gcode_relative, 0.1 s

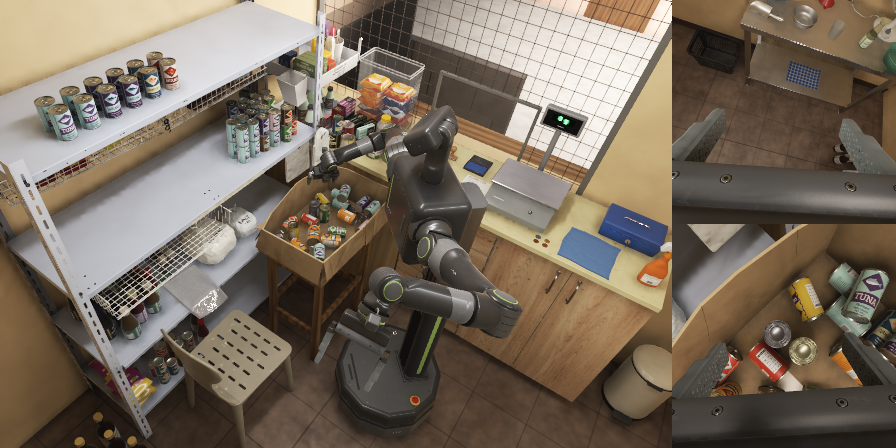R 290 -602 983, 6 -44 -90, -100 -9 -2, 110. L 457 625 1485, 48 49 -73, 80 -58 15, 110. Camera 632 1118 2436, -17 -69 -70, -98 17 7

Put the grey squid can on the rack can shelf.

T1 G91 G1 X-9.4 Y-2.2 Z-6.4 A-0.4 B0.0 C-1.0 S110.0
